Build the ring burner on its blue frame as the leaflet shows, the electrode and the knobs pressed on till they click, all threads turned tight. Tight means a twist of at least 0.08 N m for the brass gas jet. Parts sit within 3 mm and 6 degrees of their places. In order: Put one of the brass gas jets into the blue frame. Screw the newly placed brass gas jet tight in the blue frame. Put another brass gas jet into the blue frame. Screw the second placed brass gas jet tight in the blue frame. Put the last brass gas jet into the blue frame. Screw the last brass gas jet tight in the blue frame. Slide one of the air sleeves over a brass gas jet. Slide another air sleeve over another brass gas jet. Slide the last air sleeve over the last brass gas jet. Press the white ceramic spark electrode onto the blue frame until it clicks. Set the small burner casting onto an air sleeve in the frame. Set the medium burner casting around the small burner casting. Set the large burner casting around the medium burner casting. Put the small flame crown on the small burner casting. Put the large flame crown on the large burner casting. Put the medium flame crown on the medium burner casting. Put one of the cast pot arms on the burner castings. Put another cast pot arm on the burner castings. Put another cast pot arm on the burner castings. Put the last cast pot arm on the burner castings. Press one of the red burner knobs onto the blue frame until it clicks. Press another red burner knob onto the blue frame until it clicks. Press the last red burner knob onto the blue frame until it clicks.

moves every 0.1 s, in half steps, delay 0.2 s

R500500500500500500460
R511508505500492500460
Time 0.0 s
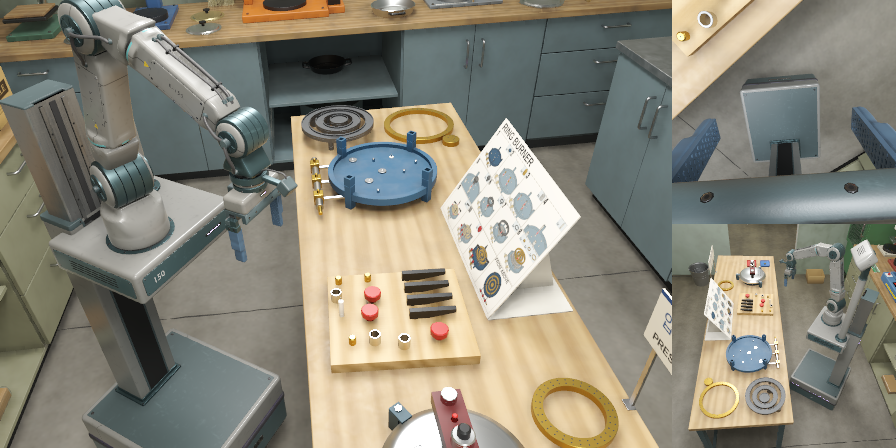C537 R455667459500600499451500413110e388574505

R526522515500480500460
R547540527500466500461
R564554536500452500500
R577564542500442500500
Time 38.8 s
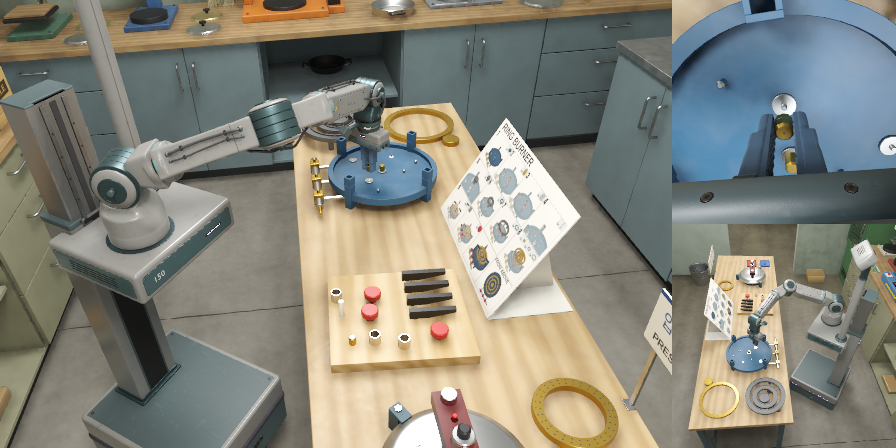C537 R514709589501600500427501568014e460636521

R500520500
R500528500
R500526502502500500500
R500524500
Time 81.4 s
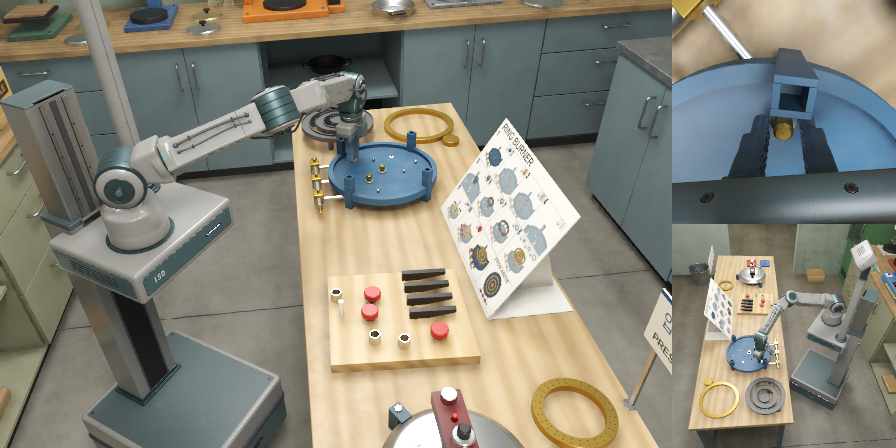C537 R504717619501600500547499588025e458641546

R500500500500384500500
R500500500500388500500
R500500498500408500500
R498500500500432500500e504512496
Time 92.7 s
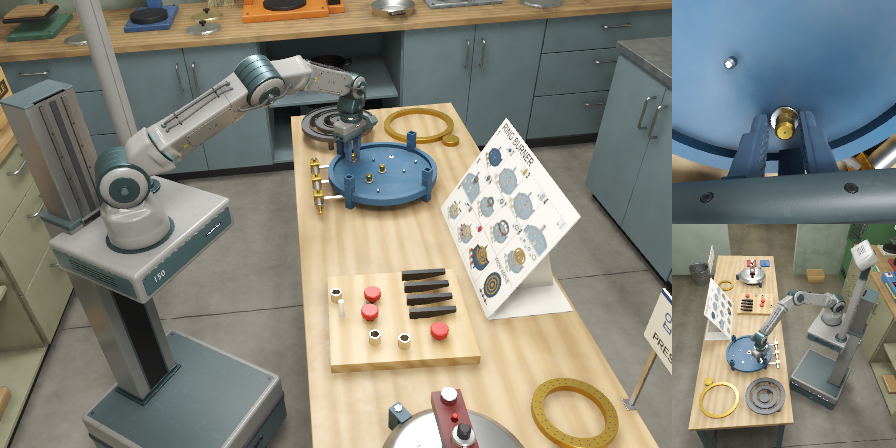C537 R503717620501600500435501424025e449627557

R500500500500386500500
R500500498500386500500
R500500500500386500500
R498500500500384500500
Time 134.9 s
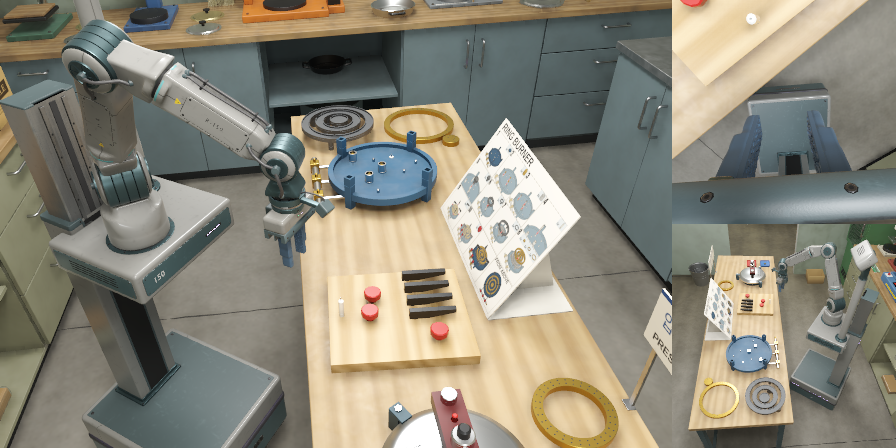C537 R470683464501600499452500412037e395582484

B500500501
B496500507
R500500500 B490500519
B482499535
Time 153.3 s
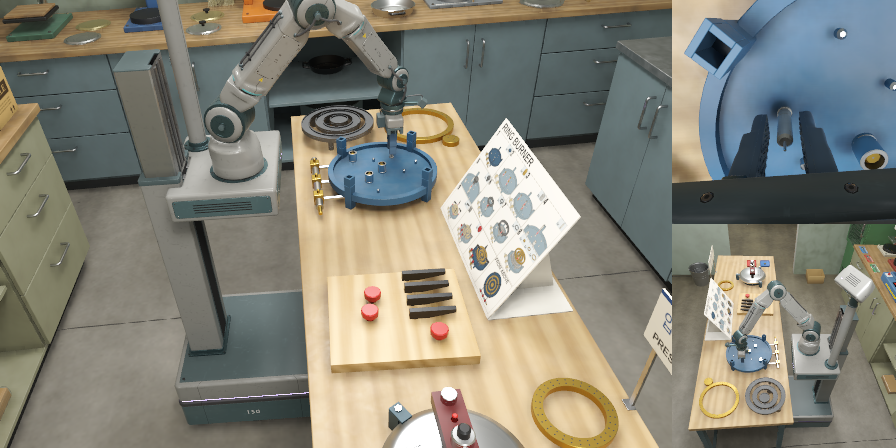C537 R533713622501600500509500400025e481593587

R485428526500490500500
R469460549500478500500
R450494577500468500540
R436516601500460500540
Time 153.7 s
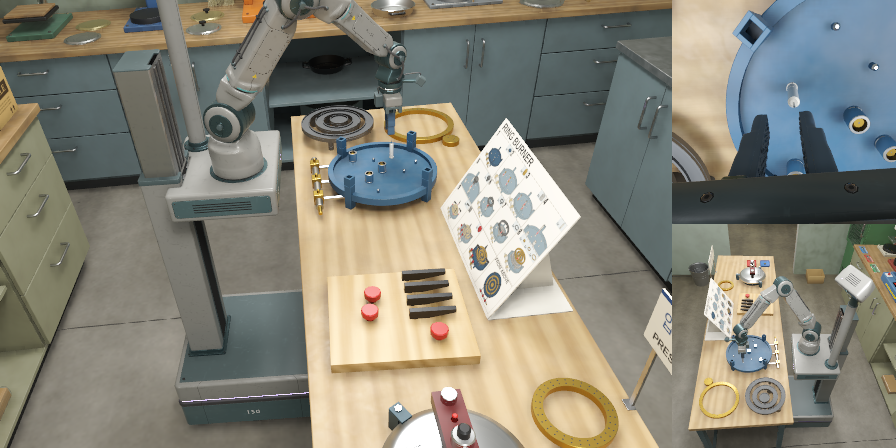C537 R531697625501600500514500401025e473586586

R425528614500454500540
R424532618500450500514
R424530618500450500500e526520556
R424530620500450500500
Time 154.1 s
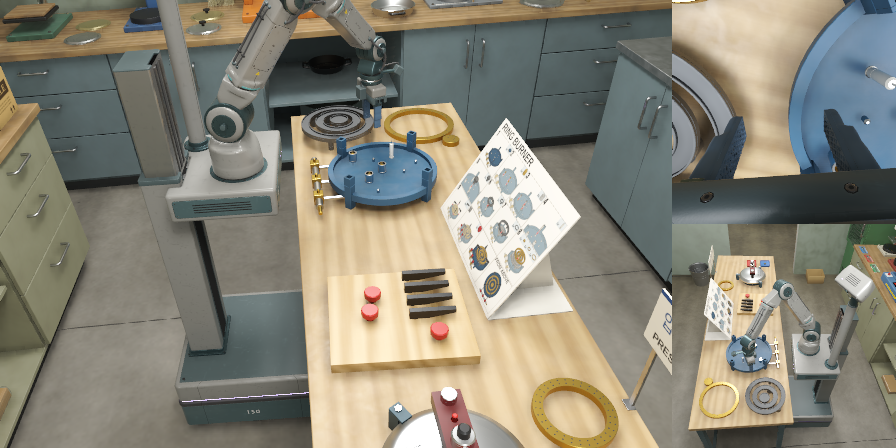C537 R517701647501600500542499409069e472586594

R425530616500452500500
R427530614500454500500
R436526599500460502500
R450520577502468502500
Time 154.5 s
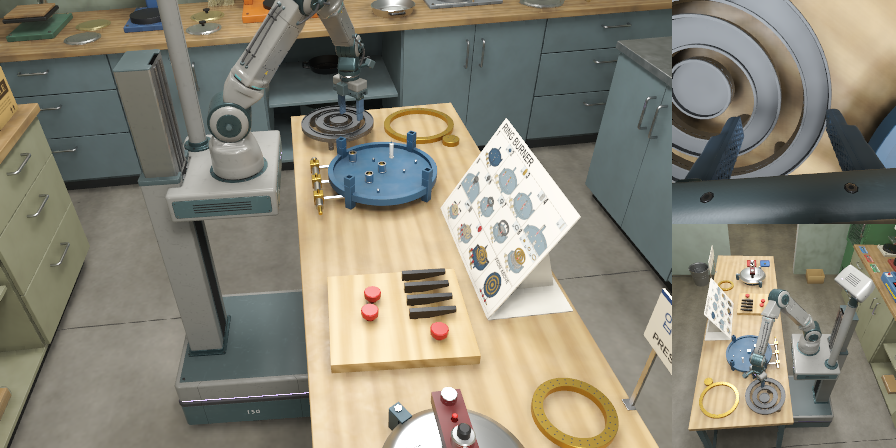C537 R504707669501600500569499427069e477590608

R469512547502480500500
R484504522
R496500504500498500500
hold
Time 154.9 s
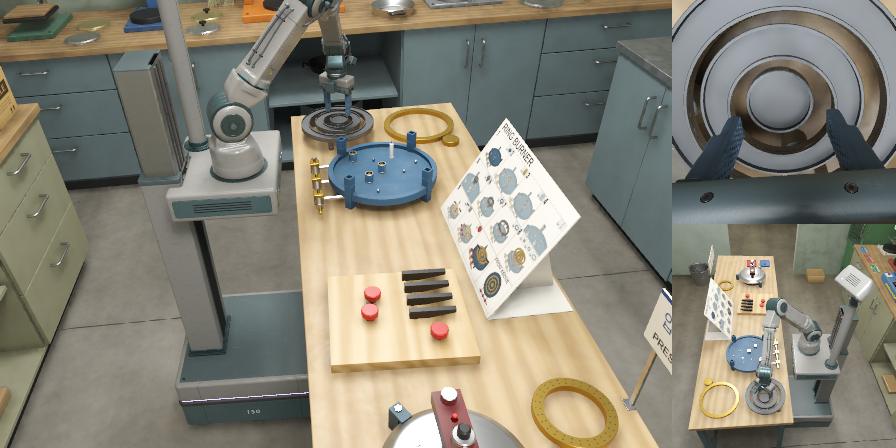C537 R492711686501600500584499446069e480596620

hold
R500508498
R498518496
R497528494e513512505
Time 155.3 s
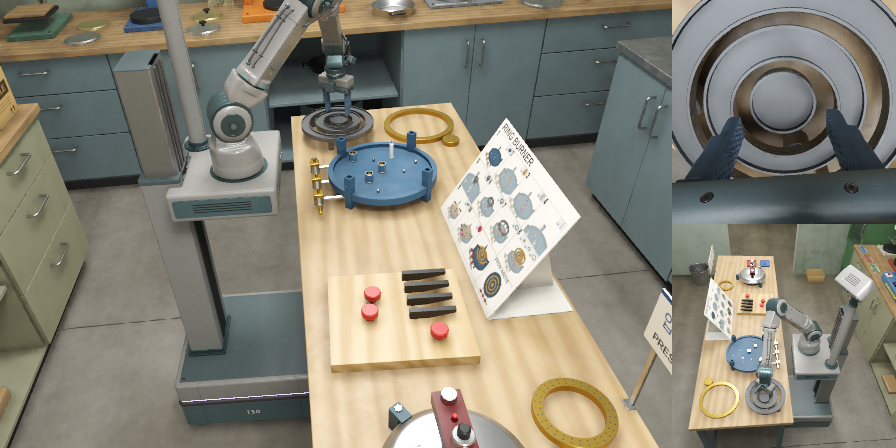C537 R492711687501600500584499446069e480596620

R497532494
R497532494
R498530496
R498522500
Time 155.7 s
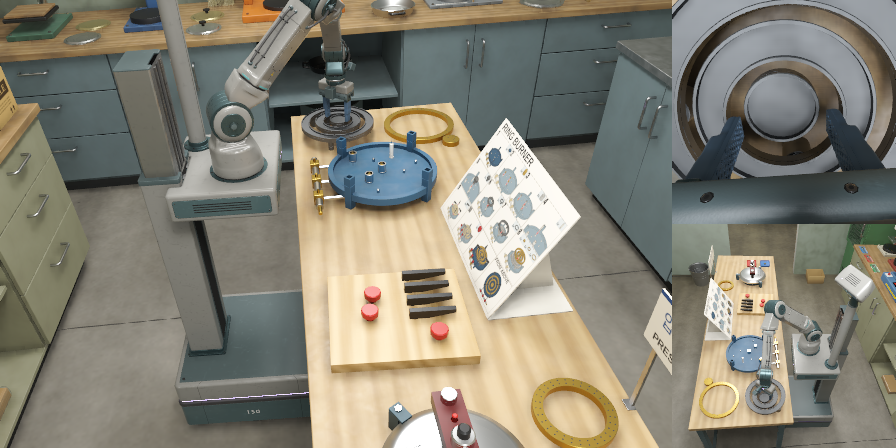C537 R492717685501600500584499446069e482598621

R500516502
R505510506
R507508507
R505504506
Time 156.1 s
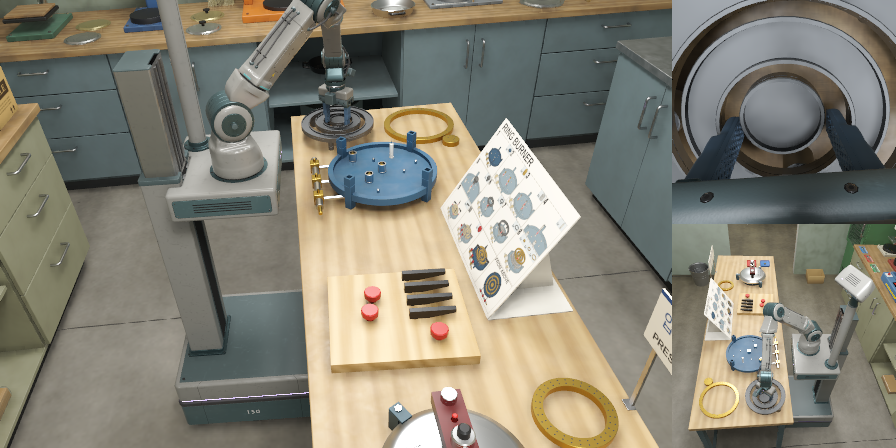C537 R492721685501600500584499446069e483600624

hold
hold
R500500500500500500460
R500500500500500500460
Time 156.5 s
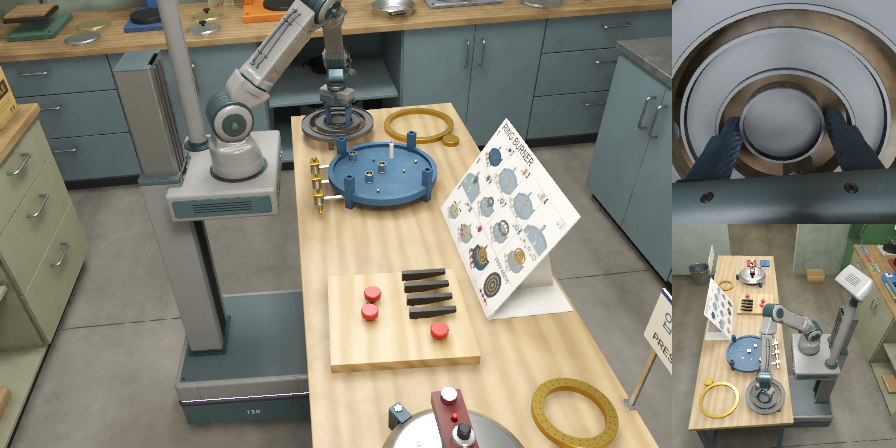C537 R492722687501600500584499446069e484602625

R500500500500500500490
R500500500500500500490
R500500500500500500490
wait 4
R500476500
R500448500
R500416500
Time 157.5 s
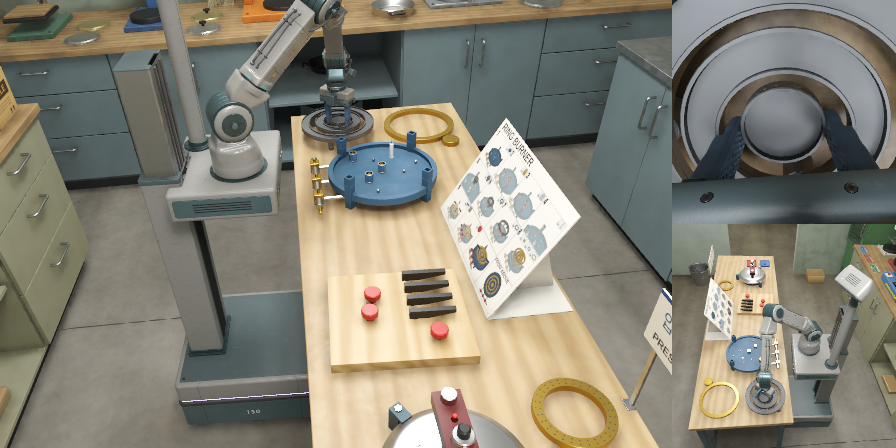C537 R492722687501600500584499446063e484602625

R502402496
R506408481500502500500e469458449
R514430460500506500500
R525462429500512500500
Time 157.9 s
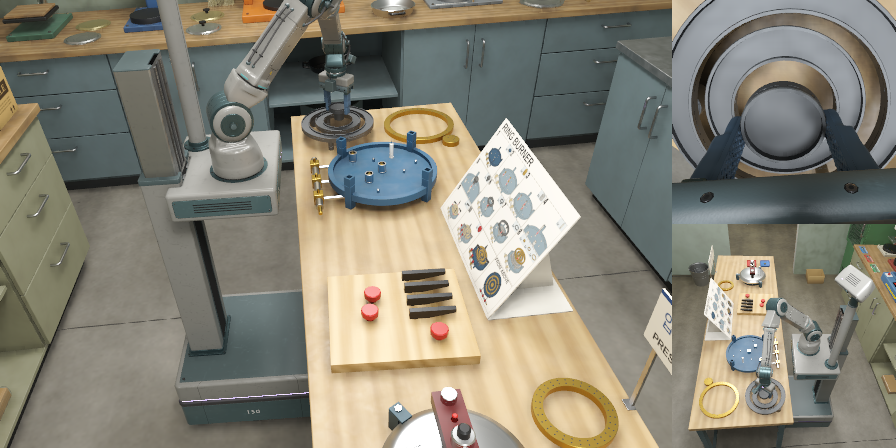C537 R492710687501600500584499446063e479594619

R535484406500516500500
R541498387500520500500
R544502379500522500500
R546502377500522500500
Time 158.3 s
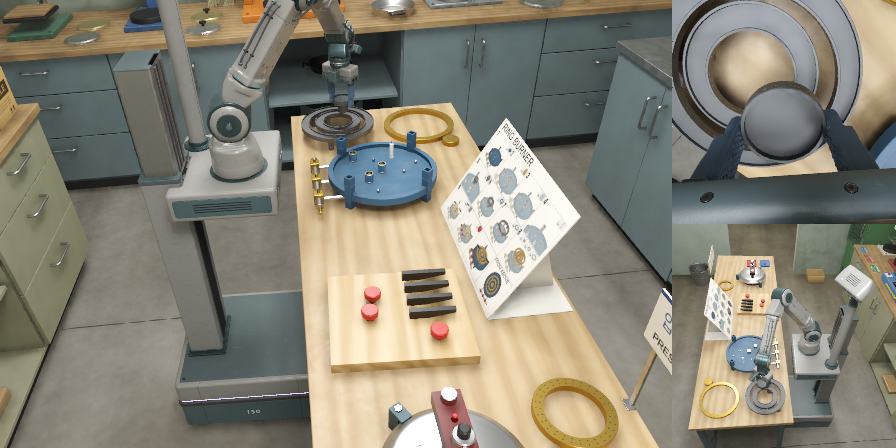C537 R496698676501600500581499441063e473587606

R546500377500522500500e480486438
R546500377498522500500e482490440
R544502377498522500500
R544502377500522500500
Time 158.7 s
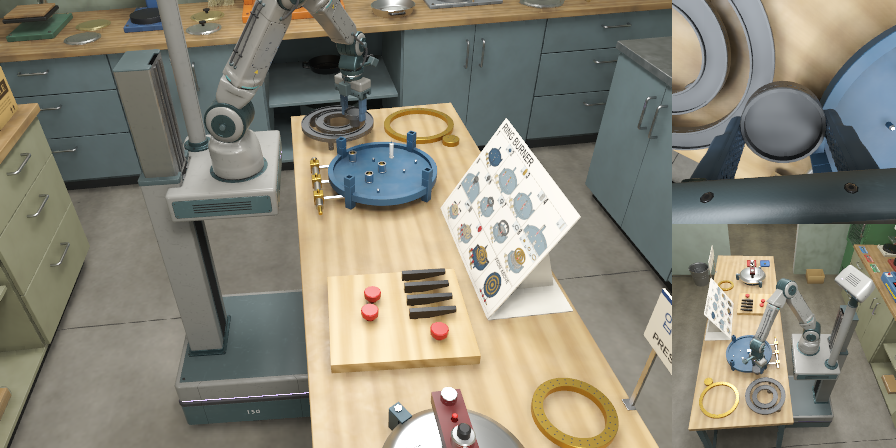C537 R507698648501600500569500428063e467583593

R544502377500522500500
R544502381500520500500
R541500393498520500500
R532500414498516500500
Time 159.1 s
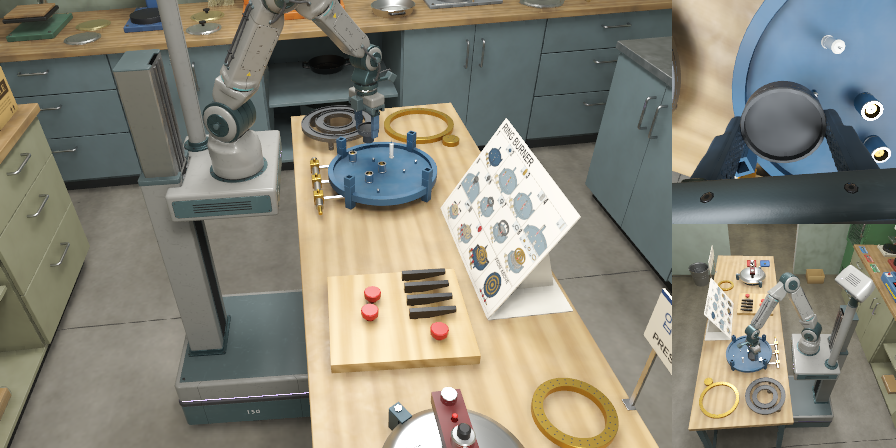C537 R516699621501600500557500418063e464581582

R524500437500512500500
R512500465
hold
R500496500498500498500
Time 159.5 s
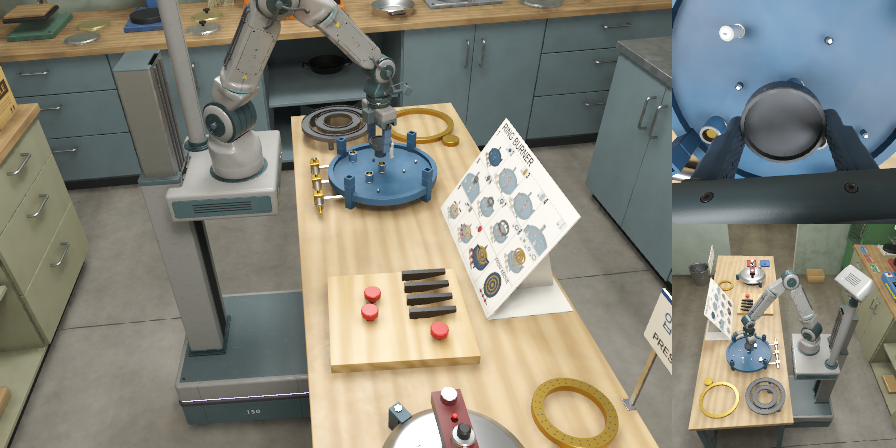C537 R522700603500600500547500412063e463582575

hold
hold
R500510500
R500520502
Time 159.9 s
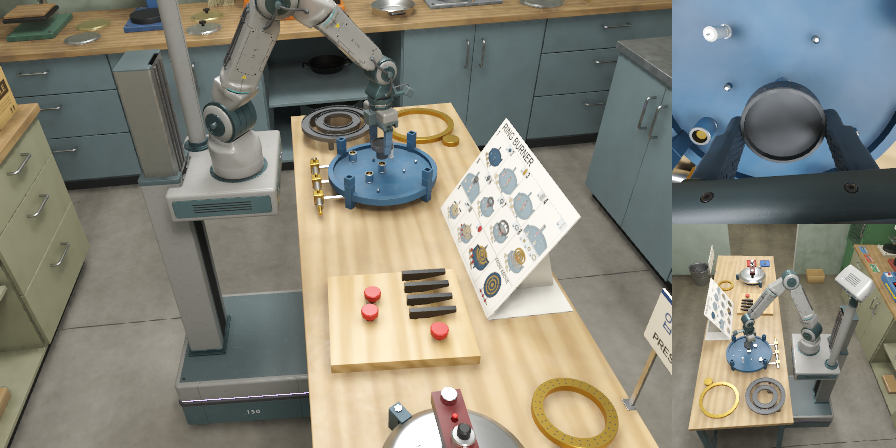C537 R523699601501600499546499411063e463582575

R500524502
R498522500
R498520498e515512490
R500516500
